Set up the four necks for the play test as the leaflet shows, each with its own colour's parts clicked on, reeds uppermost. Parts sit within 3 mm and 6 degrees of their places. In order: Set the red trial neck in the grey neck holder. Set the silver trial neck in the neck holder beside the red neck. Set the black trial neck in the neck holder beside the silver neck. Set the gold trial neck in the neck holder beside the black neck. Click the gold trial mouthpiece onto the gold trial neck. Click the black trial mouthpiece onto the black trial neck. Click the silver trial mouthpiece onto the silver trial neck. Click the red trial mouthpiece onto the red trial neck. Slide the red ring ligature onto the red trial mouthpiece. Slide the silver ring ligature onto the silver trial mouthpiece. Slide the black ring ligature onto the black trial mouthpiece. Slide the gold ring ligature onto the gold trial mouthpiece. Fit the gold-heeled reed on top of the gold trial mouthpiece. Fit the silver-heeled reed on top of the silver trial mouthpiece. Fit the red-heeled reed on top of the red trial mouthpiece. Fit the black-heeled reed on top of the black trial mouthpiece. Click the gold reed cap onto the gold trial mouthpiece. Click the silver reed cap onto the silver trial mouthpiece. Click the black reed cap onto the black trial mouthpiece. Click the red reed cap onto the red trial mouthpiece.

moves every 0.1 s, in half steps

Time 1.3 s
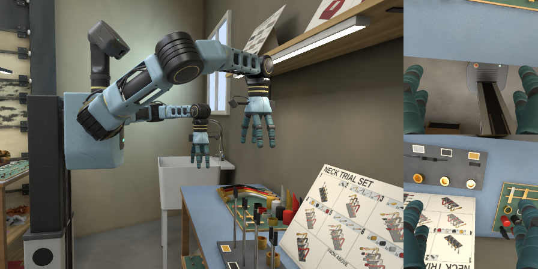C504 R541519479500600500476500597112t519434631i519566631m481566631r481434631e486467426 L498551574500600500524500403112t519566631i519434631m481434631r481566631e440498624

Re508466496 Le502468501
Re508468496 Le502470501
R496498499e507472498 L496498499e502474501
Re507476498 Le503476499
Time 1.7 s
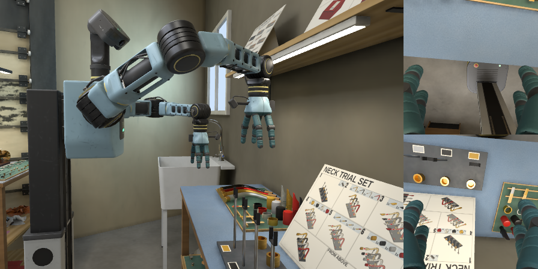C504 R541519479500600500476500597112t519434631i519566631m481566631r481434631e487461425 L497551574500600500524500403112t519566631i519434631m481434631r481566631e440492624

Re506480500 Le503480499
R498496499
Re504490501 Le503490499
hold
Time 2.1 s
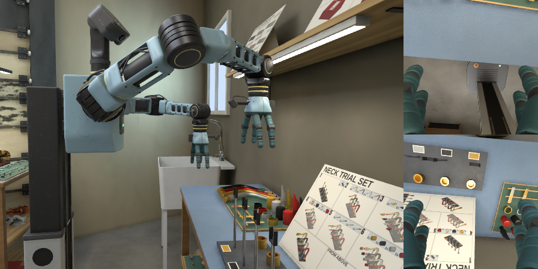C504 R541518479500600500476500597112t519434631i519566631m481566631r481434631e487458425 L497551574500600500524500403112t519566631i519434631m481434631r481566631e440490624

hold
hold
hold
L493502534498496499500t500492500i500508500m500508500r500492500
L488506570498490499500t500488500i500512500m500512500r500488500
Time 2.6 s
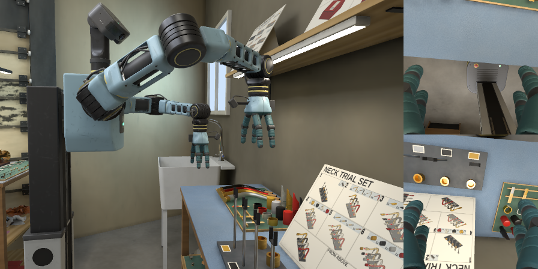C504 R541518479500600500476500597112t519434631i519566631m481566631r481434631e487458424 L497551575500600500524500403112t519565631i519435631m481435631r481565631e439489625

L483512610496484499500t500488500i500512500m500512500r500488500
L478516634496482499500t500489500i500511500m500511500r500489500
L476518646494480498500t500489500i500511500m500511500r500489500
L477520648494480498500t500489500i500511500m500511500r500489500
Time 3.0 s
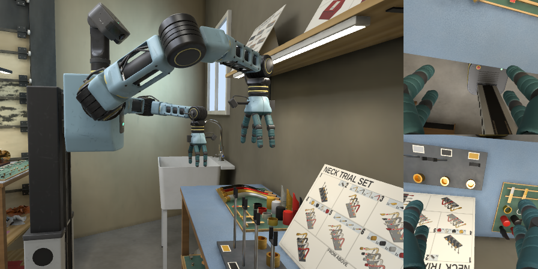C504 R541518479500600500476500597112t519434631i519566631m481566631r481434631e487458424 L494554596501600497534497406084t519549631i519449631m481449631r481551631e425490631

L478520646496480499500t500489500i500511500m500511500r500489500
L480518647496480499500t500489500i500511500m500511500r500489500
L478518646496478499500t500489500i500511500m500511500r500489500
L477518648496478499500t500488500i500511500m500511500r500489500
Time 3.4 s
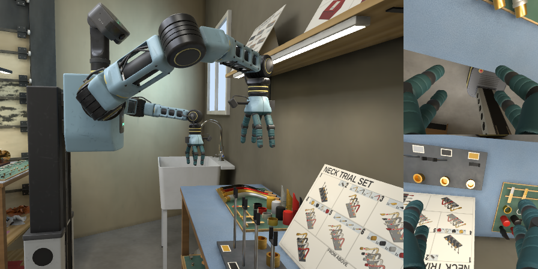C504 R541518479500600500476500597112t519434631i519566631m481566631r481434631e487458424 L492557618502600493543493410061t519538631i519460631m481460631r481540631e414491634

L477518648496478499500t500489500i500512500m500512500r500488500
L478518646496480499500t500495500i500510500m500510500r500490500
L478518646496480499500t500496500i500506500m500506500r500494500
L479518643499480497500t500495499i500506499m500506499r500494499e526504498
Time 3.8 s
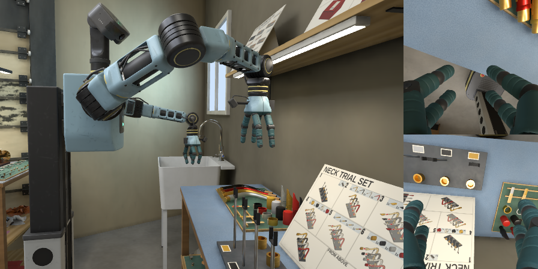C504 R541518479500600500476500597112t519434631i519566631m481566631r481434631e487458424 L487561647503599489556489418038t519527631i519473632m481473632r481527632e412493634

L482516629499482497500t500487496i500517495m500517495r500483495e537502495
L484512608499484497500t500500499i500501500m500501500r500499500e543506491
L491506568
Lt500507502
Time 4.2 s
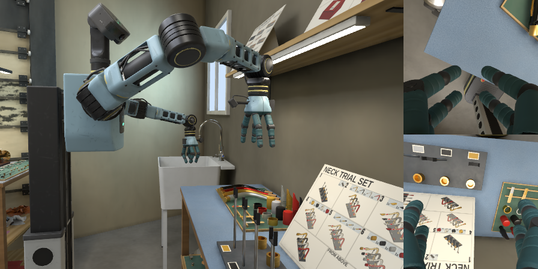C504 R541518480500600500476500597112t519434631i519566631m481566631r481434631e487457424 L485563666505599488563487423023t519520629i519481630m481481630r481519630e418493633

hold
hold
hold
L499498497
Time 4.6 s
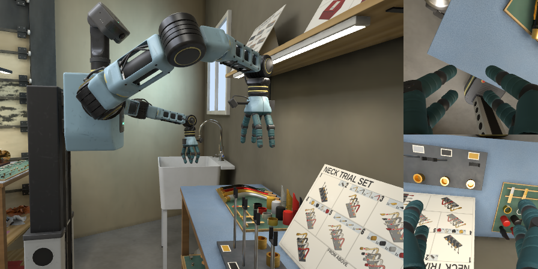C504 R541518479500600500476500597112t519434631i519566631m481566631r481434631e487457424 L485564668506599488564487424034t519525631i519475631m481475631r481525631e419494633

hold
R497500497
R496498494
hold
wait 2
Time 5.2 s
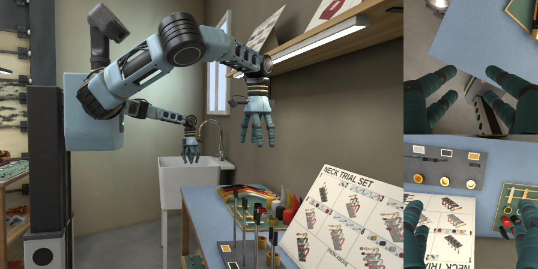C504 R541518479500600500476500597112t519434631i519566631m481566631r481434631e487457424 L485564668506599488564487424034t519525631i519475631m481475631r481525631e419494633

hold
B500502497
B499509487
R498500499 B498520473
B497530458
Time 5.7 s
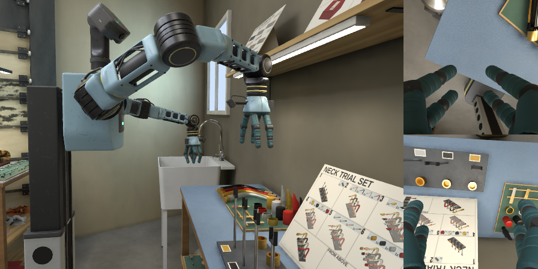C504 R539518476500600500480500598112t519434631i519566631m481566631r481434631e483457425 L490563667505599489561488421034t519525631i519475631m481475631r481525631e422494636

B497539447
B497546437
B497551430
B497553425
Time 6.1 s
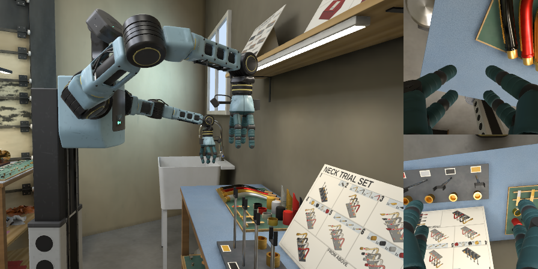C504 R526518471500600500498500600112t519434631i519566631m481566631r481434631e462457429 L512564668503599487546487412034t519525631i519475631m481475631r481525631e440494648

B497554424
B497553426
B497550431
B497545438
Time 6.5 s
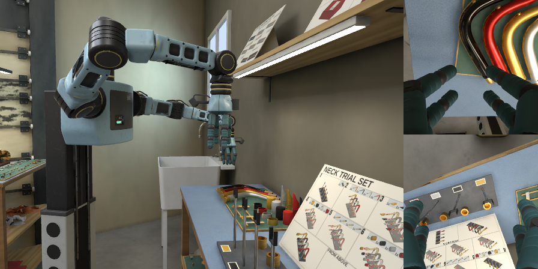C504 R511518467500600500520500598112t519434631i519566631m481566631r481434631e439457440 L539564662500599487525487404034t519525631i519475631m481475631r481525631e465494657

B498537448
B498528461
B498518475
B499508488
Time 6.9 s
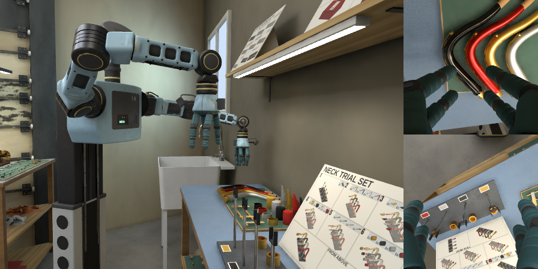C504 R502518466500600500531500595112t519434631i519566631m481566631r481434631e427457447 L554564656498599487514487402034t519525631i519475631m481475631r481525631e479494661

hold
hold
hold
hold
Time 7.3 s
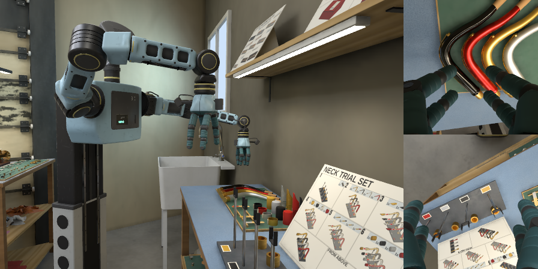C504 R501518465500600500532500595112t519434631i519566631m481566631r481434631e427457448 L555564655499599487513488402034t519525631i519475631m481475631r481525631e480494661

hold
hold
hold
hold
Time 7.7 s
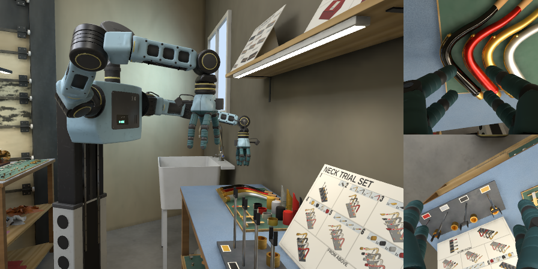C504 R502518466500600500532500595112t519434631i519566631m481566631r481434631e427457448 L555564656499599487513487402034t519525631i519475631m481475631r481525631e480494661

L497520489
L498546480502500501500
L499574483
L497588489
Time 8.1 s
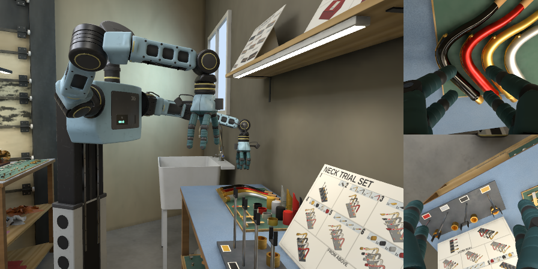C504 R501518466500600500532500595112t519434631i519566631m481566631r481434631e427457448 L555571653498599488513488402034t519525631i519475631m481475631r481525631e482496659

L497586497
L496574499
L496546499
L496522499
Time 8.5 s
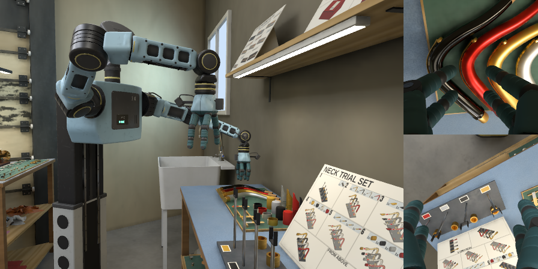C504 R502518466500600500532500595112t519434631i519566631m481566631r481434631e427457448 L555584653498599488513488402034t519525631i519475631m481475631r481525631e484502654

hold
hold
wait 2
L496496499
L494494498
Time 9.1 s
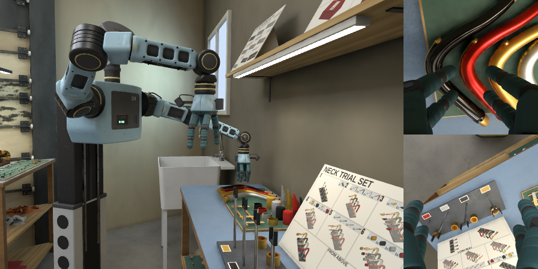C504 R502518466500600500532500595112t519434631i519566631m481566631r481434631e427457448 L555585653498599488513488402034t519525631i519475631m481475631r481525631e484502654

hold
hold
hold
L497516497500502500500
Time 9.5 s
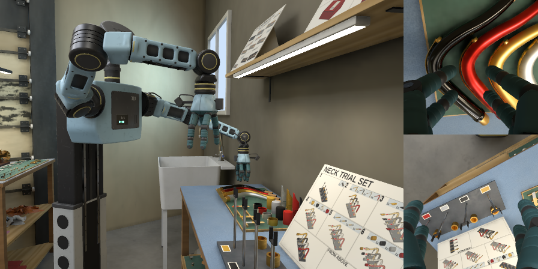C504 R502518466500600500532500595112t519434631i519566631m481566631r481434631e427457448 L555585653498599488513488402034t519525631i519475631m481475631r481525631e484502655

L499536496498504499500
L497552495
L498556493
L496550492500502500500
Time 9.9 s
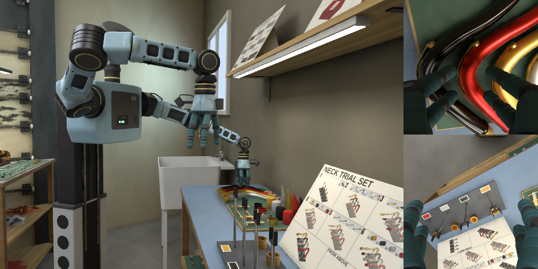C504 R502518466500600500532500595112t519434631i519566631m481566631r481434631e427457448 L555594652498599487511487401034t519525631i519475631m481475631r481525631e486506650

L496540494t500496500i500503500m500503500r500497500
L495524496t500493498i500512497m500512497r500488497
Lt500483494i500527489m500527489r500473489
L497504497t500476489i500539479m500538479r500461479
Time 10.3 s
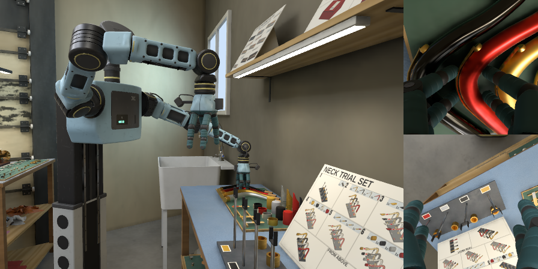C504 R501518466500600500532500595112t519434631i519566631m481566631r481434631e427457448 L555598652498599487511487401026t518521630i519478630m481479631r481523631e488510646

Lt500479491i500536482m500535482r500463481
Lt500477489i500539478m500538477r500460477
R497502501500496500500 L497498497t501476489i500539477m500539476r500459476
R492512512500478500500 L497482497
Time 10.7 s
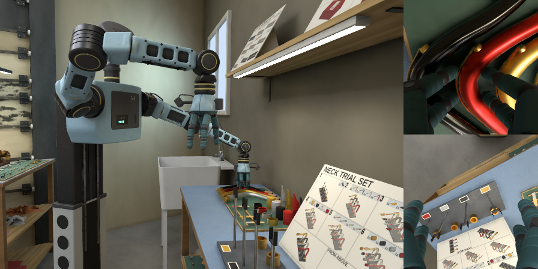C504 R501518466500600500531500595112t519434631i519566631m481566631r481434631e427457448 L555598652498599487511487401025t518520629i519479630m481479630r481522630e488510645

R483524526500454500500 L497458497i500540477
R475536538499430502500 L496420499
R468542546499414502500 L496388499501500498500
R464548552500406500500 L503368490502504492500
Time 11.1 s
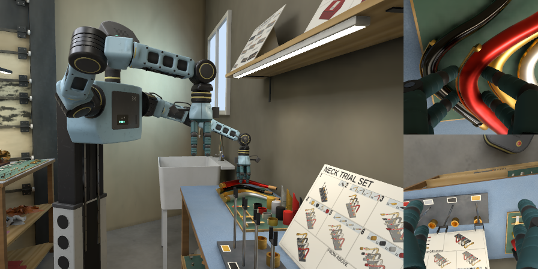C504 R498525473499600499489501599112t519434631i519566631m481566631r481434631e427459446 L555584652499599488511488401025t518520629i519479630m481479630r481522630e485503653

R466548552503404499500 L514364475505508485500
R470546547503412499500 L537378449510518468500
R475538538503426499500e505512497 L558398424515528452500
R482524524503452499500 L572416401517536440500
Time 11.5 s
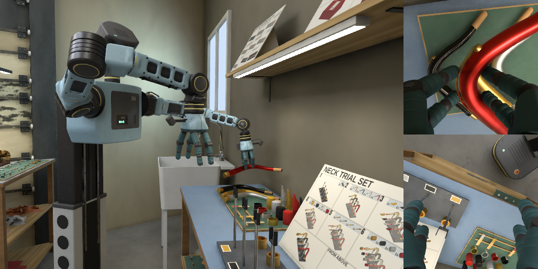C504 R493532481500600500442500582112t519434631i519566631m481566631r481434631e427462445 L563565643518598494497495400025t518520629i519479630m481479630r481522630e480494661

L572428387514542437500
L567434377508546435500e503488499
R496500499500498500500 L560438372506550437500
L550444365501550437500
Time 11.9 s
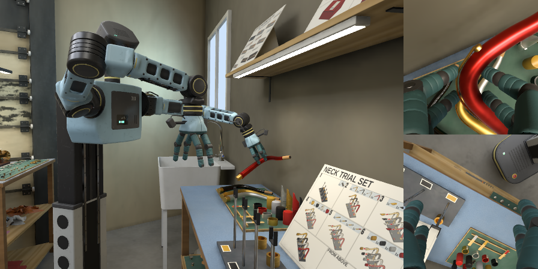C504 R493533481500600500437500578112t519434631i519566631m481566631r481434631e427463445 L576553622551586491470507405025t518520629i519479630m481479630r481522630e480492661

L538448361498552441500
L528450356493552443500
L516452354492554445500
L504458352490556446500
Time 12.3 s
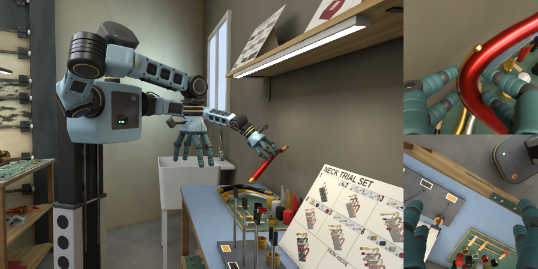C504 R493533481500600500437500578112t519434631i519566631m481566631r481434631e427463445 L582544597570564470447519417025t518520629i519479630m481479630r481522630e482493659

L493460351487556450500
L480466353484558453500
L467472353483560455500
L456478356481560456500
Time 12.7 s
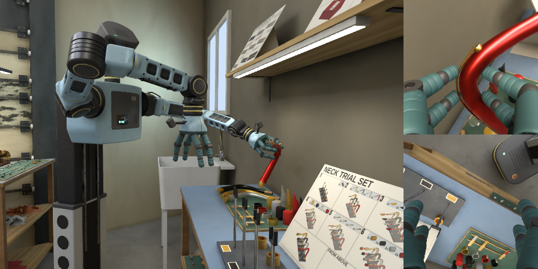C504 R493533481500600500437500578112t519434631i519566631m481566631r481434631e427463445 L579538571570540441429531437025t518520629i519479630m481479630r481522630e485497655

L445482358480562458500
L433494363477562461500
L423502368476564465500e534518441
L420510382477562467500
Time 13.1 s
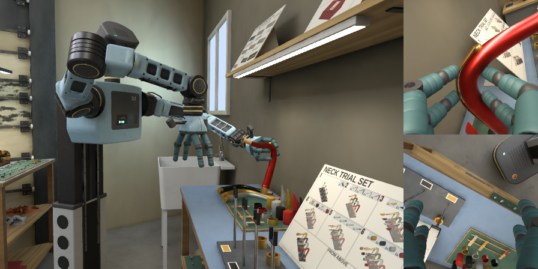C504 R493533481500600500437500578112t519434631i519566631m481566631r481434631e427463445 L568536547549516414418542461025t518520629i519479630m481479630r481522630e489500647

L426514398481556473500
L447510435487538483500
L472506468
hold
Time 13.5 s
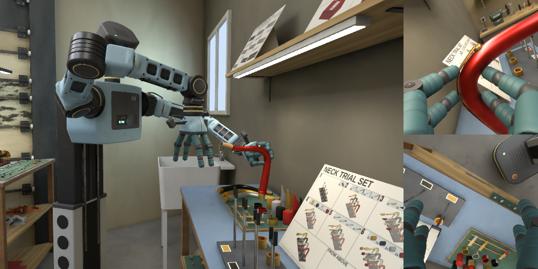C504 R493533481500600500437500578112t519434631i519566631m481566631r481434631e427463445 L559537535531506405416548475025t518520629i519479630m481479630r481522630e493504639

hold
L497498501
hold
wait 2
L499498502
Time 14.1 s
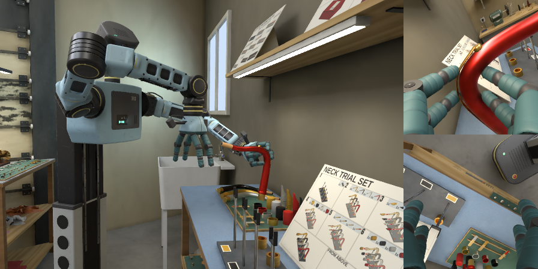C504 R493533481500600500437500578112t519434631i519566631m481566631r481434631e427463445 L559537535531506405416548475025t518520629i519479630m481479630r481522630e493504639

hold
hold
hold
hold
B503495497
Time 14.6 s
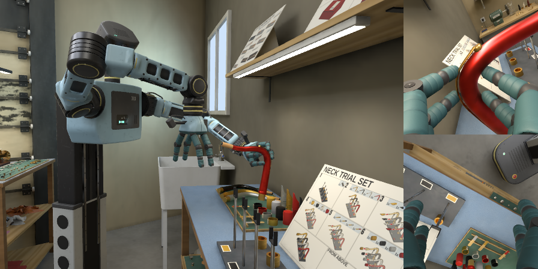C504 R493533481500600500437500578112t519434631i519566631m481566631r481434631e427463445 L560537536531506405416548475025t518520629i519479630m481479630r481522630e493504639

B509488493
B515478487
B521470482
B526462478
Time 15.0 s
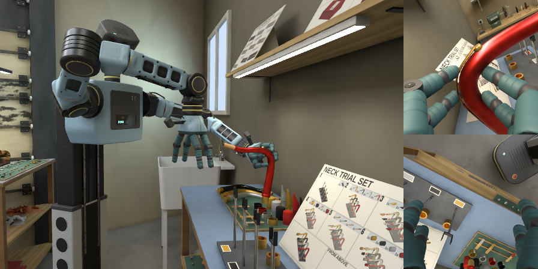C504 R493533470500600500440500580112t519434631i519566631m481566631r481434631e425463434 L561537522528505404415548478025t518520629i519479630m481479630r481522630e499504625

Lt501477490i499539477m499540476r499459476 B531456474
B534450471
B537446468
B538444467
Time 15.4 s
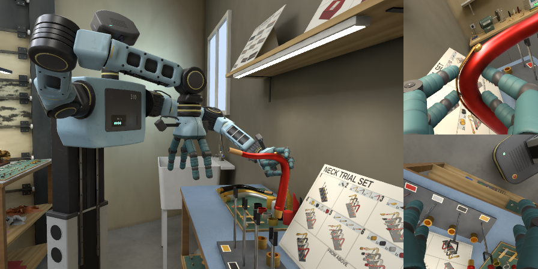C504 R491533437500600500447500585112t519434631i519566631m481566631r481434631e421463408 L564538483520506402413547485025t518520629i519479630m481479630r481522630e510504593

L494498498 B538443466
B538444467
B537446468
B534450470
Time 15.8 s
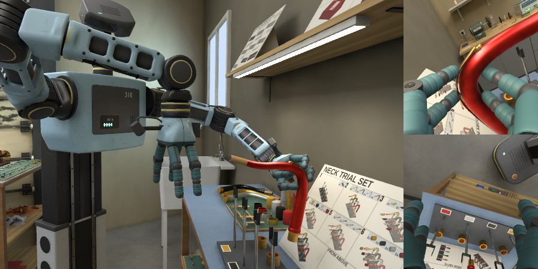C504 R486533400500600500455500590112t519434631i519566631m481566631r481434631e413462379 L562538439510506401412548494025t518520629i519479630m481479630r481522630e520504554

B530455473
B526461477
B522469481
B516477486
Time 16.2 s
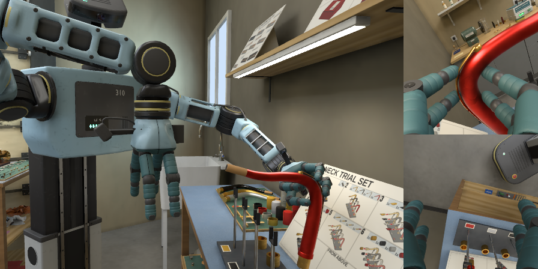C504 R479533374500600501462500592112t519434631i519566631m481566631r481434631e405462358 L558538407503506400412548500025t518520629i519479630m481479630r481522630e524504526

B510486492
hold
hold
hold
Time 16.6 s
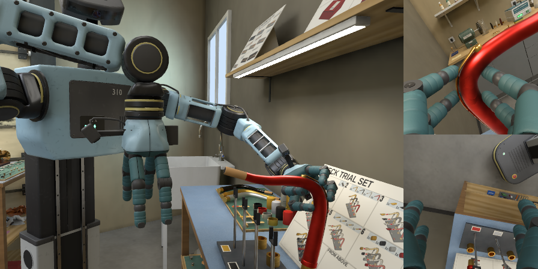C504 R478533368500600500463500593112t519434631i519566631m481566631r481434631e404462354 L557538401502506400412548501025t518520629i519479630m481479630r481522630e525504520

hold
hold
hold
hold
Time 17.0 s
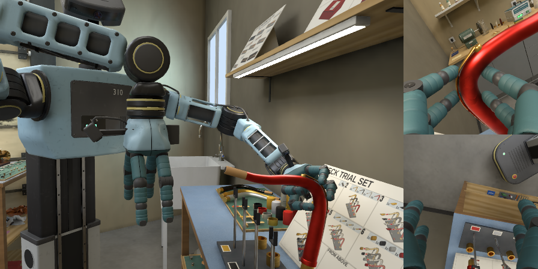C504 R478533369500600500463500593112t519434631i519566631m481566631r481434631e404463354 L558538402502506400412548501025t518520629i519479630m481479630r481522630e525504520

hold
hold
hold
hold
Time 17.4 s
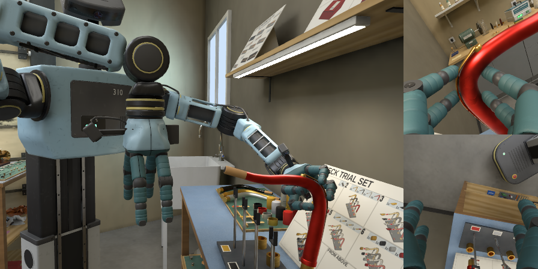C504 R478533370500600500463500593112t519434631i519566631m481566631r481434631e404463354 L558537402502506400412548501025t518520629i519479630m481479630r481522630e525504520

hold
L497524495
L498550493
L497568495501502498500
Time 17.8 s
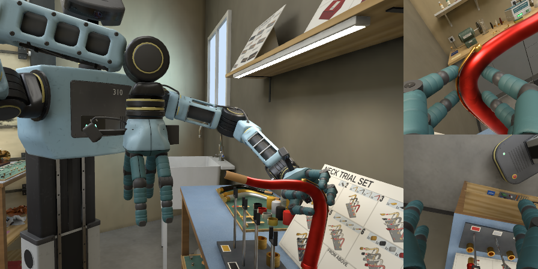C504 R478533369500600500463500593112t519434631i519566631m481566631r481434631e404463354 L558541401501506400412548501025t518520629i519479630m481479630r481522630e525506518

L499568497
L496546501
L496522501
hold
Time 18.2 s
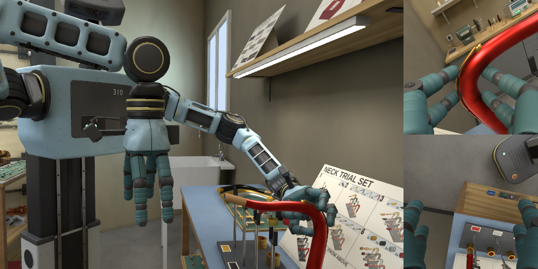C504 R478533369500600500463500593112t519434631i519566631m481566631r481434631e404463354 L558550400501506400412548502025t518520629i519479630m481479630r481522630e524510514

hold
L497498501
hold
L501506498502500501500
L503512497504500499500
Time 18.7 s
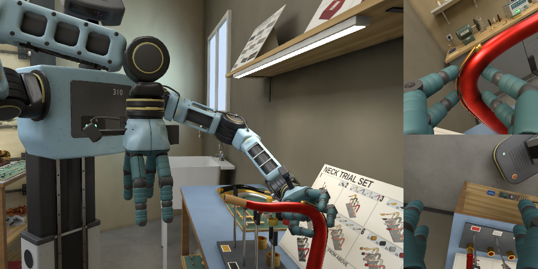C504 R478533369500600500463500593112t519434631i519566631m481566631r481434631e404463354 L558551400501506400412548502025t518520629i519479630m481479630r481522630e524510514

L507514498
L510512501
L506510502501500496500
L497512501502500494500t501478491i499540477m499540475r499459475
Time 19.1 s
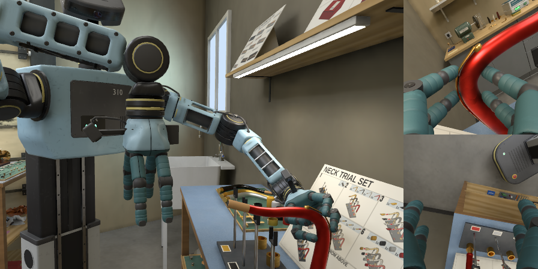C504 R478533369500600500463500593112t519434631i519566631m481566631r481434631e404463354 L559553400501508400413549503025t518520629i519479630m481479630r481522630e524511512

L484512499502500488500e499500496
L473510498502500482500
L465514499503500478500
L465520499503500478500
